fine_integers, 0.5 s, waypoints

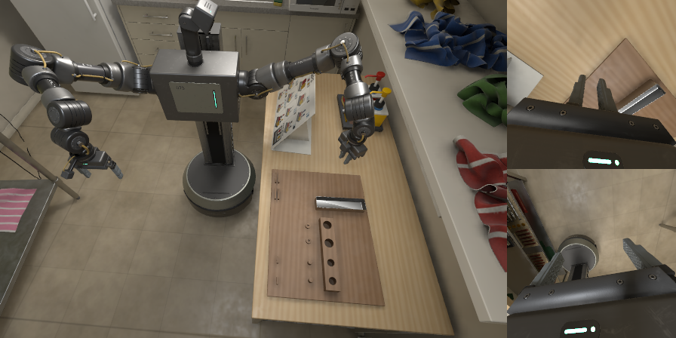R 511 -299 155, 0 0 -100, 0 -100 0, 110. L 360 640 103, 0 0 -100, 90 43 0, 23. Base. Camera 980 255 949, -55 0 -84, -3 100 2
51132,-29942,15459,31406,-10,8,11000,36027,64033,10330,-16753,-26544,-5,2280,0,0,0

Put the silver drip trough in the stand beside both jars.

51150,-29960,15444,31419,-9,-9,11000,51132,61696,8755,-22428,-22053,6,2280,6,-2,2
